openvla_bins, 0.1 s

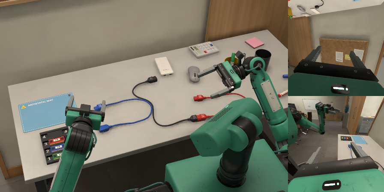R 245 -42 1580, -91 38 -15, -40 -77 50, 98. L -194 21 1399, 1 -55 83, -98 -15 -9, 98. Base. Camera 1349, 1 -73 -68

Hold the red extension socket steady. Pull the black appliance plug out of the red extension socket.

133 129 137 130 133 126 216 142 127 140 124 131 136 217 128 128 128
